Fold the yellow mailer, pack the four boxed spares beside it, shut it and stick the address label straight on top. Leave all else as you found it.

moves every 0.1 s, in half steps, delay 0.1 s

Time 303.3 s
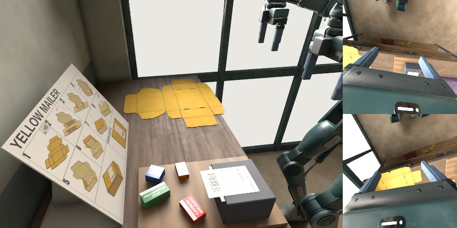C532 R589552450501600501503501400110e615509519 L593558370501600500503500400110e624510302

hold
B504500498
B513500493
B525499486
B538498480
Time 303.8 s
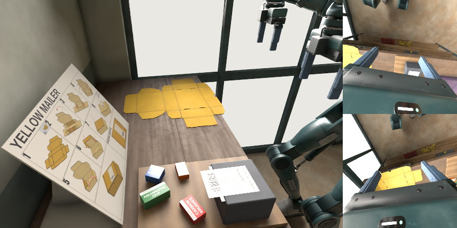C532 R587551452500600501501501400110e613509520 L590558371500600500502500400110e621510303

B549497474
B558497469
B563497466
B566497465
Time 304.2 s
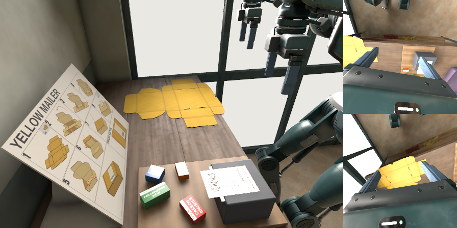C532 R569552460501600501494501400110e602509525 L566558380500600500494500400110e594510308

B566496464
B563496466
B558496469
B551497473
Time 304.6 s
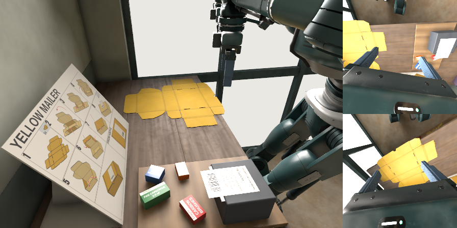C532 R547552474501600500484501401110e587509535 L535558394501600500484500401110e557510320

B540498478
B528499484
B515500491
hold
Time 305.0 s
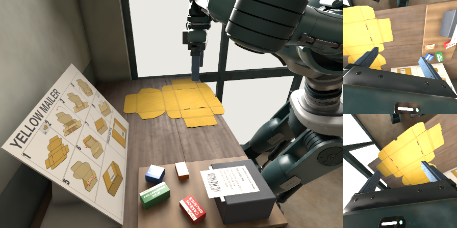C532 R535552482501600500478501402110e577509542 L519559404501600499478500402110e533510330

hold
hold
hold
hold
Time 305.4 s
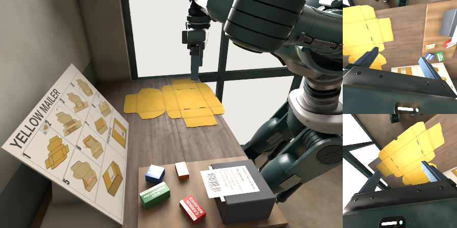C532 R535552482501600501478501403110e577509542 L519558404500600500478500402110e531510330

hold
hold
R492534480490530491460 L478520494500500500460
R483568457480558482460 L454540488500500500460
R477586447476572477460 L444554484500500500460
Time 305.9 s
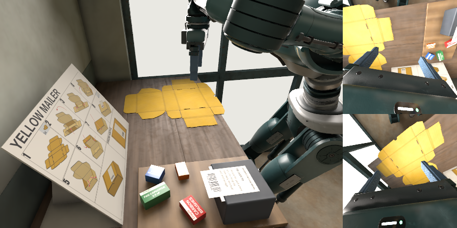C532 R535554481502600498471499404105e576510542 L518559403500600500478500403106e531510330

R477584447477574479460 L444552484500500500460
R478582446475574480500e484546493 L446550483500500500460
R477582447475574480500 L444548484501500502460
R474582446475574480500 L445550486501502502460
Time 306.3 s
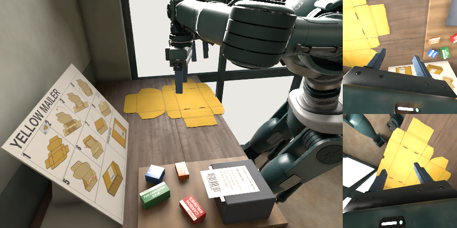C532 R530571470512597477426493433069e571520540 L506570400501600500478500403070e530516329

R473582448477570481500 L445550486500502500460
R477580453481558484500 L447550485500500500460
R484580459485544489500 L446550483501500502460
R493578466491526495500 L447550485501500502466
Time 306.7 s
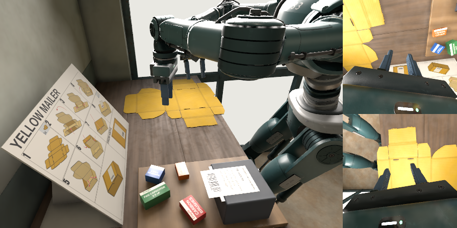C532 R525589459509590458403498476056e568531538 L494581397501600500477500403034e529521331

R499570477496510500500 L447548487
R501546487e494516491 L467530492
R500520494 L488510496
hold
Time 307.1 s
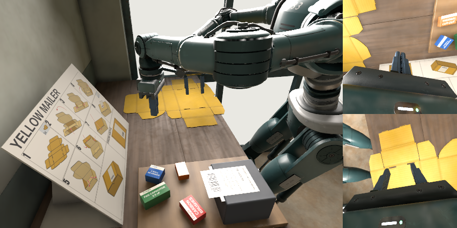C532 R524603454506588453401500488056e567538536 L484590394501600500477500403000e527525333

hold
hold
R500526494
R501550487
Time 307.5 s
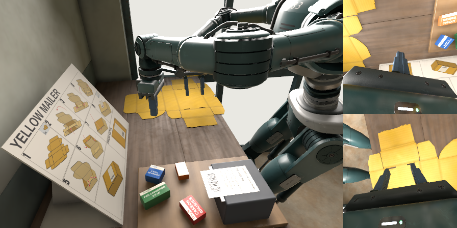C532 R524603454506588453401500488056e567538535 L484590394500600500477500403000e528525333

R502562484
R501554487
R501544491
R500530496
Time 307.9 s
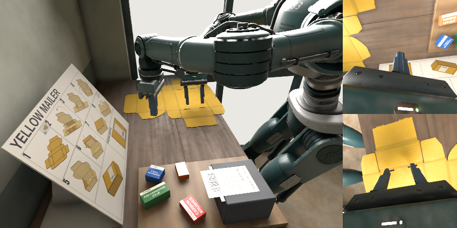C532 R524614451506588453401500487056e565544532 L484590394500600500477500403000e528525333

R500516500
hold
hold
R501510493
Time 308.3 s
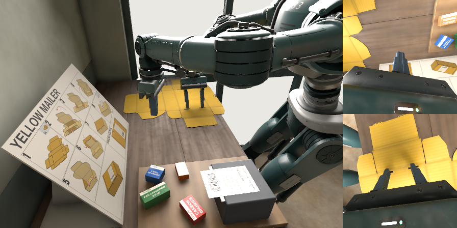C532 R524617450506588453401500487056e565545531 L485590394500600500477500403000e528525333

R498510486
R489510472500506500500
R474510463500512500500
R462510455501520502500
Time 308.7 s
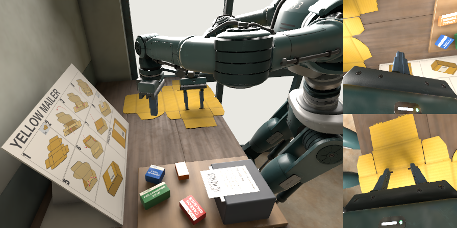C532 R523617447505588453401501490056e564545530 L485590394500600500477500403000e528525333

R456510449500522500500
R451510447498524501500
R449508447498524501500
R449506447499524503500
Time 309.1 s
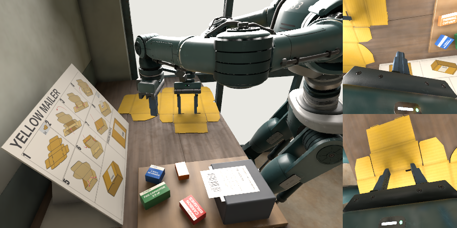C532 R514617437498588453400501505057e558547521 L485590394500600500477500403000e528525333

R451506447501524502500
R455506453501522502500
R464506463501518502500
R478506478
